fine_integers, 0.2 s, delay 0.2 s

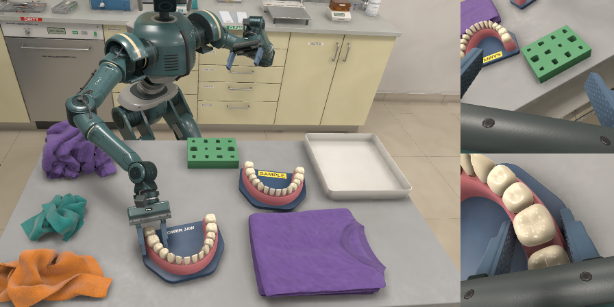R 615 -597 35, 60 -38 -70, -55 -83 -2, 48. L 371 73 276, 36 -82 -44, -90 -18 -39, 110. Base. Camera 1112 -986 870, -45 64 -62, 77 63 8
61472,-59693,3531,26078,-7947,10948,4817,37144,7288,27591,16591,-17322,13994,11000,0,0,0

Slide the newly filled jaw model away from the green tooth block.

62000,-60250,3880,25506,-8608,10907,0,37194,7285,27541,16589,-17319,13983,11000,-1,3,3
